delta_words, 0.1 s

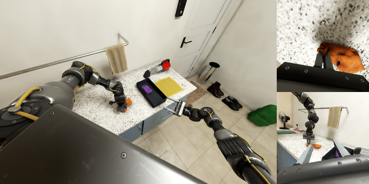R 216 601 364, -90 -9 42, 42 -38 82, 70. L -139 771 389, -1 100 0, 21 0 98, 6. Base. Head 25 52. Camera 1040, 0 79 62, 100 0 0

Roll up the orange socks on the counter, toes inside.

R right 0 L up 1 away 1 tipaway 0 close 2 B500500500 E499500
